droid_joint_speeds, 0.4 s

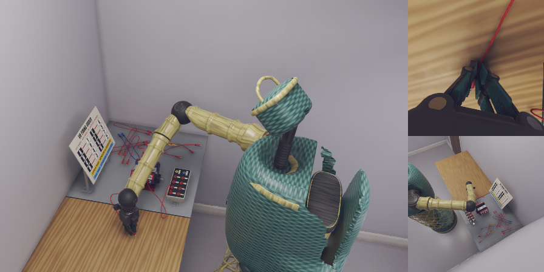R joints 83 22 63 100 77 62 107, 644 30 17, 0 0 -100, -40 -92 0, 9. Torso joints 810. Base. Camera 56 934 1534, 21 -73 -65, -94 -34 8

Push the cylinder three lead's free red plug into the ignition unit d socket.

[0.06, 0.04, 0.01, 0.10, 0.00, 0.01, 0.02, 1.00, 0.000, 0.000, 0.000, 0.000]
